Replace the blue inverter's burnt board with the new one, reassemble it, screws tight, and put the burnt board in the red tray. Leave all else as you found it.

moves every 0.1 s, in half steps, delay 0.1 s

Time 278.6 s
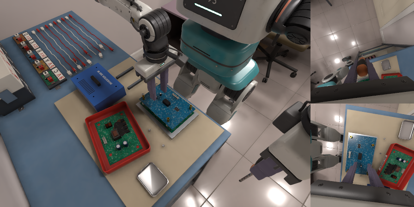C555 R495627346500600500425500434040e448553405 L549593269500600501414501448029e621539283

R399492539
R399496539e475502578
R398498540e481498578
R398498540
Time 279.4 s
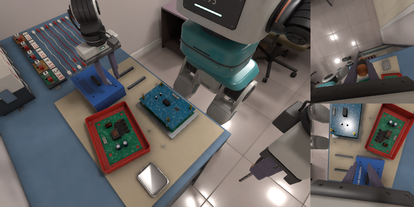C555 R450625364500600500425500434040e439556438 L549593269500600501414501448029e621539283

R421520530e500506535
R446522521
R475516509
R496510502
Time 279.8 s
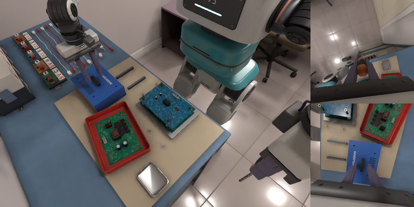C555 R432629371500600500425500434040e439558446 L549593269500600500414501448029e621539283

R502506499
hold
hold
hold
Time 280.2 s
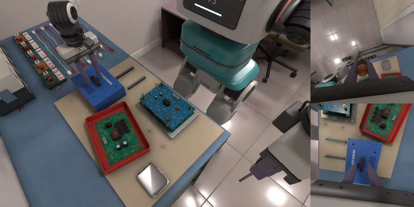C555 R432631371500600500425500434040e439559446 L549593269500600500414501448029e621539283

R501508502
R501516502
R501522502
R500524500
R500516500
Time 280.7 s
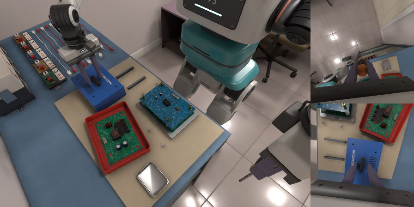C555 R432634371500600500425500434040e439560446 L549593269500600500414501448029e621539283

hold
R500500500
R500500500499498498460
hold
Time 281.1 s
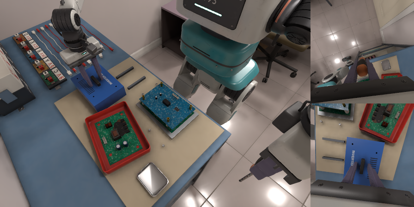C555 R432636371500600500425500434040e438561446 L549593269500600500414501448029e621539283

R500500500500500500500
hold
hold
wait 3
R500484500
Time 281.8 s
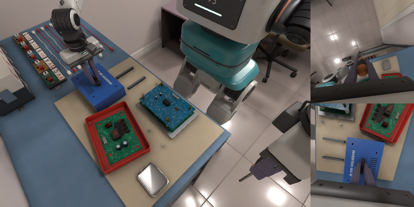C555 R432636371500600500425500434014e438561446 L549593269500600500414501448029e621539283

R500466500
R500442500
R504428498
R531436486
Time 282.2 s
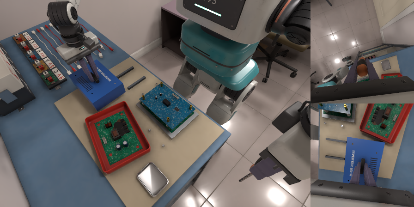C555 R432629371500600500425500433014e439559446 L549593269500600501414501448029e621539283

R563452475e503472477
R586466467e504472463
R597474462500500500500e504478455
R601480461e506482447
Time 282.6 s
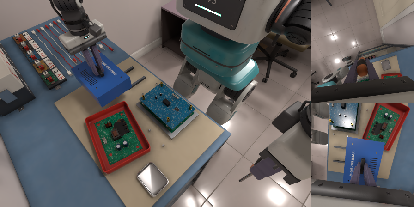C555 R441618367500600500425500434014e439553441 L549593269501600500414501448029e621539283

R602484460e509480441
R602486460
R602488460
R602490460
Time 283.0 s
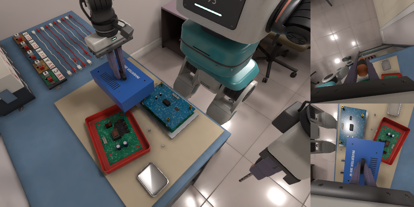C555 R467614357500600500425500434014e441549428 L549593269501600500414501448029e621539283

R602492460e528482424
R602494460e536480423
R599500461e541486423
R588508466e537496434
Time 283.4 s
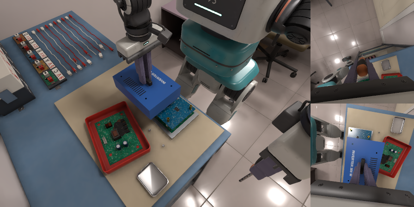C555 R490613348500600500425500434014e448545410 L549593269501600500414501448029e621538283

R570514472e533504444
R539516485e518506470
R511512495e505504491
R498506501
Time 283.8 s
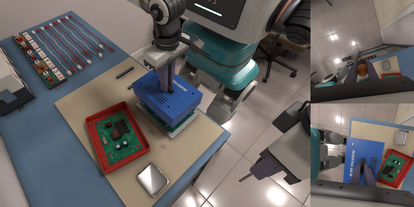C555 R505616342500600500425500434014e455545398 L549593269500600500414501448029e621539283

R498504501
hold
hold
hold
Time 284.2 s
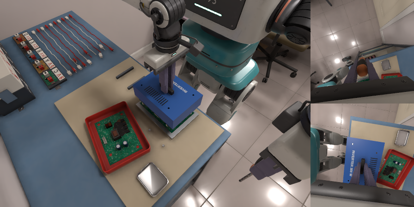C555 R505617342500600500425500434014e455546398 L549593269500600501414501448029e621539283

R498498501
R498500501
R498508501
R500518500
R500532500
R500542500
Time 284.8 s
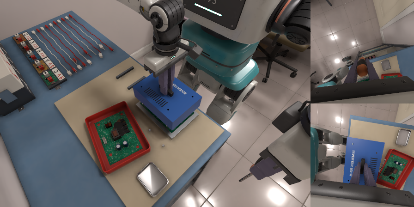C555 R504620342500600500425500434014e454547398 L549593269500600501414501448029e621539283

R500546500
R500542500
R502532499
R500520500
